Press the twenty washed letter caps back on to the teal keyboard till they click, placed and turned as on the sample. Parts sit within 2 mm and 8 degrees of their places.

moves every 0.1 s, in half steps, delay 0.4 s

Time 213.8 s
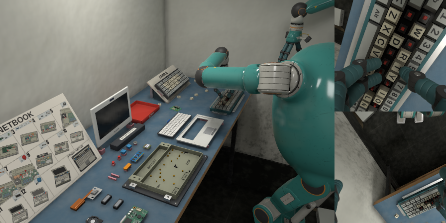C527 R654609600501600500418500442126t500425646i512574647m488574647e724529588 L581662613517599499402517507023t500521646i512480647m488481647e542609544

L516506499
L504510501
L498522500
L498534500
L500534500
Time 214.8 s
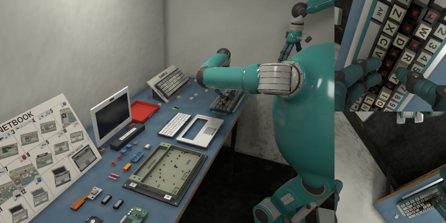C527 R654609599501600500418501442126t500425646i512574647m488574647e724528588 L582664613515599500401515507018t500515642i512480647m488481647e543610545

L506498499498500500500t500511506
L504474499499500506500t500510505
L502450500500500510500t500509504
L502436500502500513500t500499499
L502440498501500515500t500495497
L502454500502500513500t500494497
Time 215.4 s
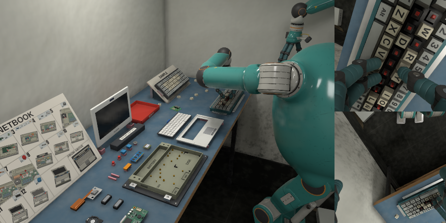C527 R654609600501600500418501442126t500425646i512574647m488574647e724529589 L583662613513599499401513507024t500522647i512480647m488481647e543608546

L500468500500500510500
L500484500
hold
hold
B501500499
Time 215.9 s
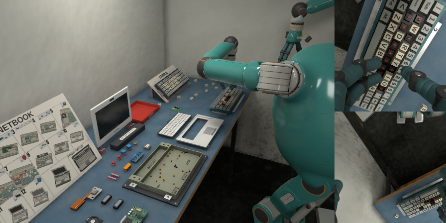C527 R654609600500600500418500442126t500425646i512574647m488574647e724529588 L583648613501600501400501507024t500522646i512480647m488481647e544599549

B505501491
B513504476
B522507460
B530509447
B536511438
B538511434
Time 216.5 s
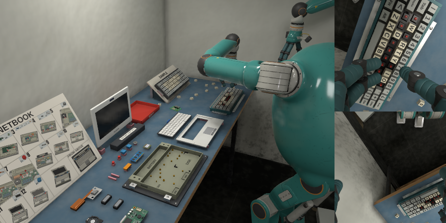C527 R655609600500600500417500444126t500425646i512574647m488574647e725529588 L584646615500600500400500509024t500521646i512480647m488481647e544598554

B537510435
B533509441
B527508452
B519506466
B509503482
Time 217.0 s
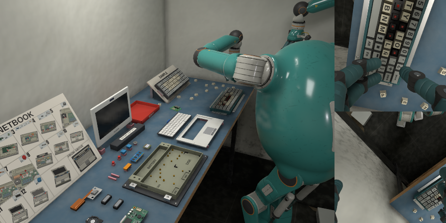C527 R660609609500600500407500463126t500425646i512574647m488574647e727529581 L595646639500600500405500531024t500521646i512480647m488481647e543598590

hold
hold
hold
hold
hold
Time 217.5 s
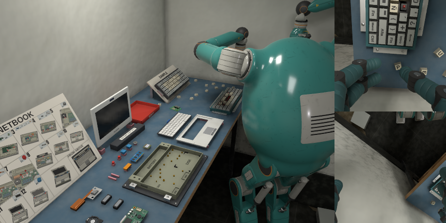C527 R666609614501600500403500476126t500425646i512574647m488574647e728529578 L605647653500600500410500543024t500521646i512480647m488481647e546598607

hold
hold
L484506509500504500500
L463514519500508500500
L445522528500512500500
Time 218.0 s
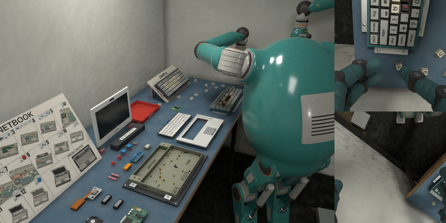C527 R666609614501600500403500476126t500425646i512574647m488574647e728529578 L605646652500600500410500543024t500521646i512480647m488481647e546598606

L432526535500516500500
L422530541500520500500
L420534543500522500500
L434546535500520500500
L452552525500518500500
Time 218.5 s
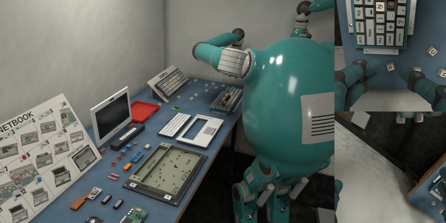C527 R666609614501600500403501476126t500425646i512574647m488574647e728529578 L596650657500600500413500549023t500521646i512480647m488481647e541599605

L475548513500514500500
L493538505502510500500
L500522500
hold
hold
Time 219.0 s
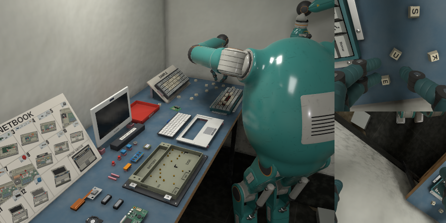C527 R666609614501600500403500476126t500425646i512574647m488574647e728529578 L579662666500600500423501564023t500521646i512480647m488481647e538603603

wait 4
L498500500
hold
hold
hold
L500516500t500494500i500505500m500505500
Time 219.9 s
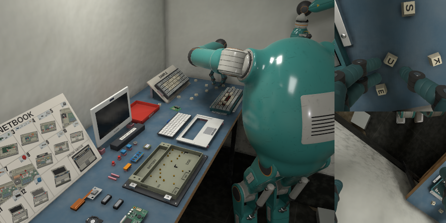C527 R666609614501600500403500476126t500425646i512574647m488574647e728529578 L578666666500600500426500567023t500521646i512480647m488481647e537605603

L500530500500502500500
L500530500t500494500i500505500m500505500
L500516500t500494500i500505500m500505500
L500508500t500494500i500505500m500505500
Lt500494500i500505500m500505500
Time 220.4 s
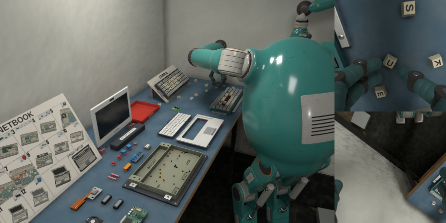C527 R666609614501600500403500476126t500425646i512574647m488574647e728529578 L578669666500600500426500567016t500517646i512483647m488484647e538606602

L500506498498500500500t500499500i500501500m500506500
Lt500500499m500506500
Lt500497499i500503499m500503500
Lt500494498i500504499m500500499
L500502498m500499499
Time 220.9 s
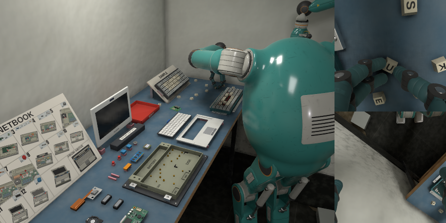C527 R666609614501600500403500476126t500425646i512574647m488574647e728528578 L578670666500600501426500567007t500513647i512486648m488491647e538607602

L502488498498502500500
L501468494500506500500
L504448480500516500500
L506444462500528500500
L509456436500536500500
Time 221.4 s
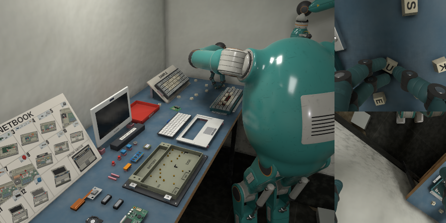C527 R666609614501600500403501476126t500425646i512574647m488574647e728529578 L578670666500600500426500568004t500511646i512486648m488493646e538607603

L511472416498542500500
L512486409498544500500
L513494407498544500500t500497499i500505498
L513498405498544500500
L513502407498542500500
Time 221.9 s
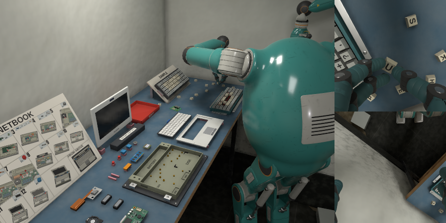C527 R666609614500600500403500476126t500425646i512574647m488574647e728529578 L580658653500600501448499585004t500511646i512486648m488493646e527602598

L513506415498538500500
L511512427498534500500
L506518450498528500500
L503522474498520500500
L502516490
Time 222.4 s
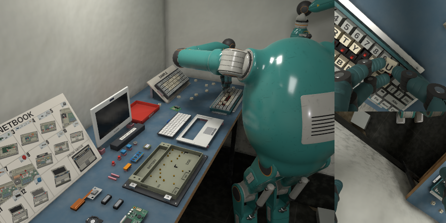C527 R666609614500600500403500476126t500425646i512574647m488574647e728529578 L583657630500600501482499598005t500511646i512486648m488493646e518603592

hold
hold
hold
L501508504500508500500t500499500i500503499
L500514508500514500500t500501500i500501500
